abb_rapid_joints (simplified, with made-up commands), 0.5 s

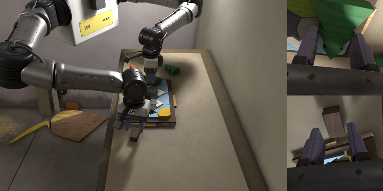R joints 92 51 -106 99 -91 75 -65, 533 -295 63, 0 0 -100, -92 -38 0, 38. L joints 88 12 -98 107 86 -83 -50, 416 -38 82, -1 1 -100, -58 81 1, 51. Torso joints 422. Base. Camera 915 -758 653, -47 64 -61, 80 60 0
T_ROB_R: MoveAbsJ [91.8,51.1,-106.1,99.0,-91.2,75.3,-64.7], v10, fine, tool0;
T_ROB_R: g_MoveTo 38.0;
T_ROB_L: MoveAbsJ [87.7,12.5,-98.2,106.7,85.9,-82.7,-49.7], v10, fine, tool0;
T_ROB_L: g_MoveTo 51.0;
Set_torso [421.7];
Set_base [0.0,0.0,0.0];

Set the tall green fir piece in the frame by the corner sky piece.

T_ROB_R: MoveAbsJ [90.1,51.0,-106.5,97.7,-92.2,73.8,-65.6], v40, fine, tool0;
T_ROB_L: MoveAbsJ [86.2,12.3,-99.3,106.1,84.0,-81.6,-49.9], v40, fine, tool0;
T_ROB_L: g_MoveTo 44.4;
Set_torso [420.8];
Set_base [0.1,0.0,0.0];
